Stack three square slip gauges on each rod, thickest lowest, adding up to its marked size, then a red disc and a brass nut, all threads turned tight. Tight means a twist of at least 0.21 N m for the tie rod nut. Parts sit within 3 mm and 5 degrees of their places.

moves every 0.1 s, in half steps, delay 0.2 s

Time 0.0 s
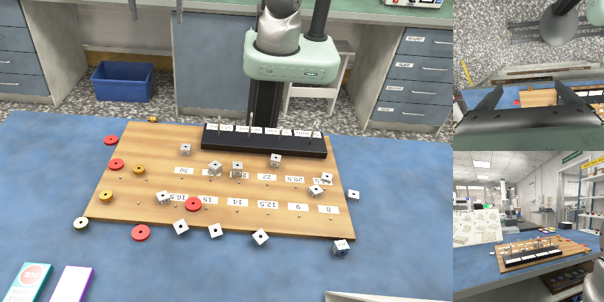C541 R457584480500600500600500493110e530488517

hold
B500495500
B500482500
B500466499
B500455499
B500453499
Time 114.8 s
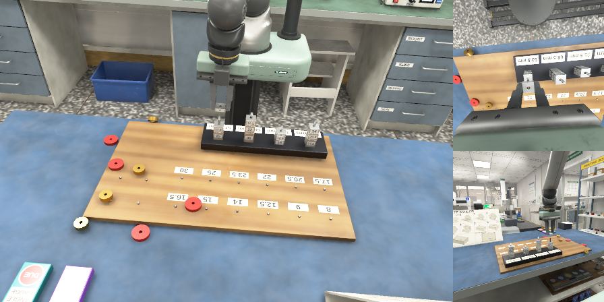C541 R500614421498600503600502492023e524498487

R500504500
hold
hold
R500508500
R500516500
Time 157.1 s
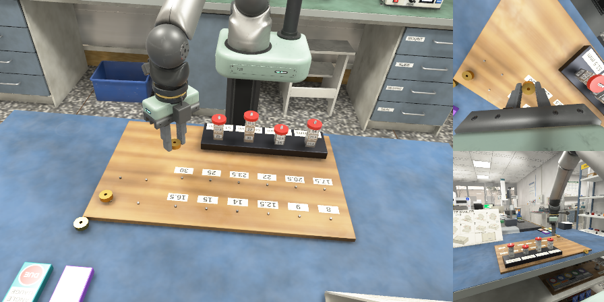C541 R477623398500600500568500573027e504516468

R595472522500420500500
R597472521502418499500
R597470521502416499500
R597470521500416500500
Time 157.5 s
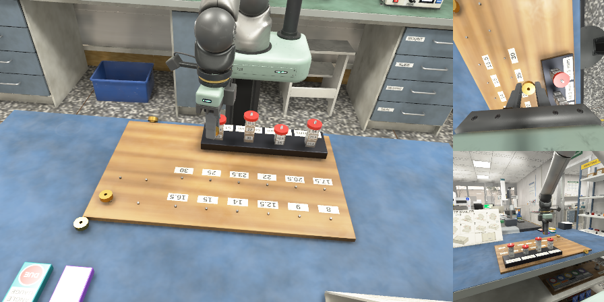C541 R499617403500600500514500599027e511507475

R597472523500418500500
R597472523500420500500
R597470521500422500500
R597472521502424499500
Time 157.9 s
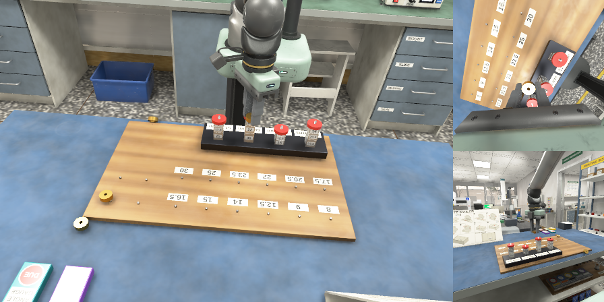C541 R520611408500600500452500588027e515501482

R597476523502426499500
R597480521499432498500
R590494522499440498500
R581514519500450500500
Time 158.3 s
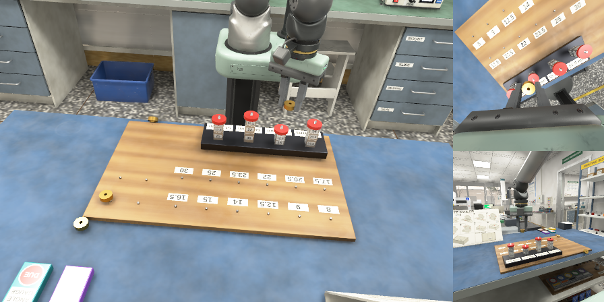C541 R542605413500600500412500547027e519498486

R555536511500460500500
R531546506502470499500
R514540503502482499500
R505526502
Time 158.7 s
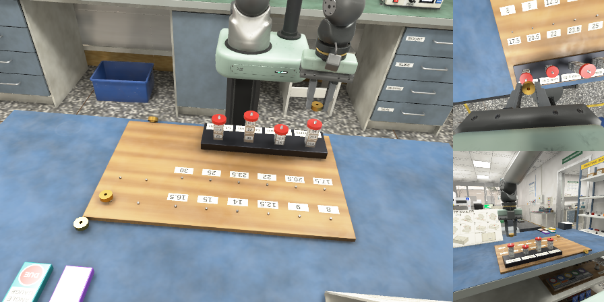C541 R557609416500600500401500513027e523500484

R500512500
hold
R500500500500500500500
hold
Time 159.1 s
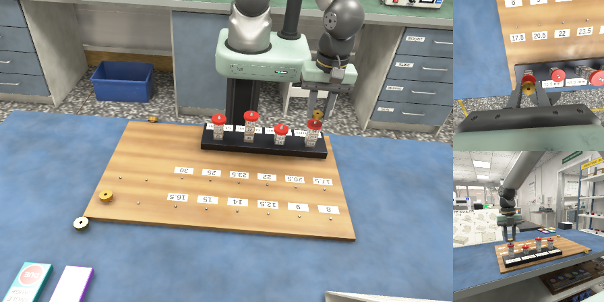C541 R558614417500600500400500507027e523502480

R500500500
R498508501
R498516501
R500514500
R502508499
hold
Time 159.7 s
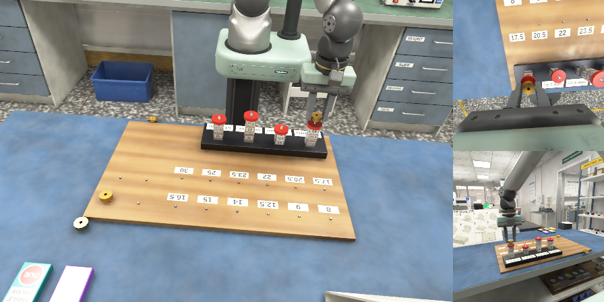C541 R558616417500600501400500507027e523503479

hold
R502494499e505494507
R502478499e505490515
R500456500e500484524
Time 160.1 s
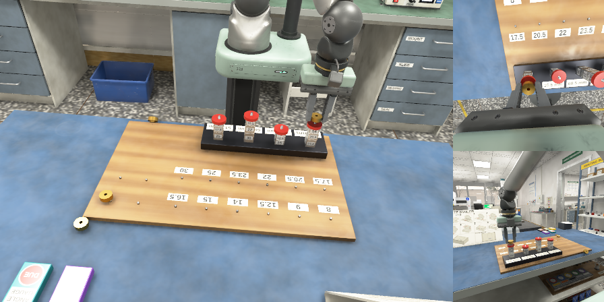C541 R558616417500600500400500507027e523503479

R497448499
R500458500
R500474500
R500486500
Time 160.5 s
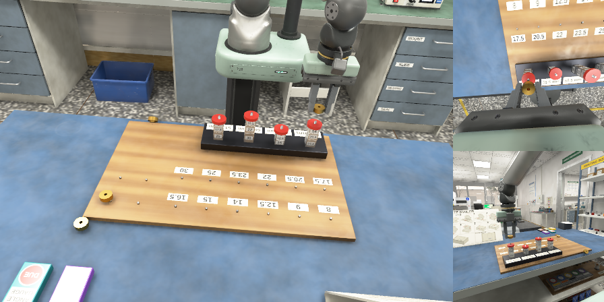C541 R558608417500600500400500507027e523500484

hold
hold
hold
hold
hold
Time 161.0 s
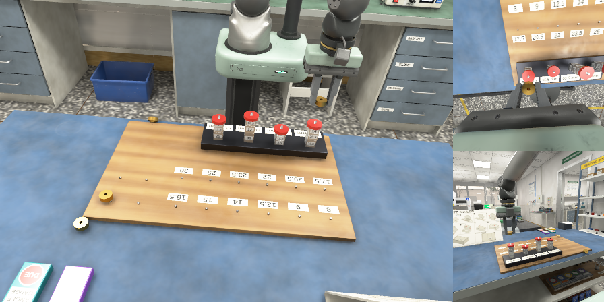C541 R558605417500600500400500507027e523499485

hold
R499516498
R498532496
R498538496
R502534499
R502526499
